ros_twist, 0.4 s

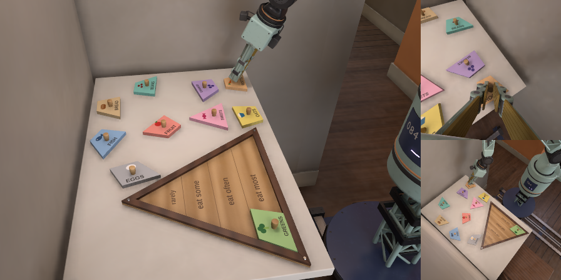R 538 -441 45, 32 -25 -91, -61 -79 0, 14. Camera 787 665 698, -11 -75 -65, -99 14 0

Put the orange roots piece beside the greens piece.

twist: {linear: {x: 0.036, y: 0.101, z: 0.081}, angular: {x: 0.00, y: 0.00, z: 0.00}}
gripper: {position: 0.000}
